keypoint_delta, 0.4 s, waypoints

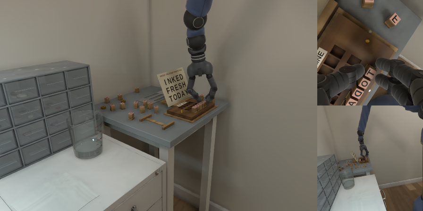R 202 352 1003, 19 98 8, 97 -17 -16, 17, tips 0 -21 177, 15 18 178, -15 19 178. Base. Camera 409, 0 36 93, 100 1 0

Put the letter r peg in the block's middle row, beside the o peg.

R481396517491498514486504494t500500500i500500500m500500500 B500500500
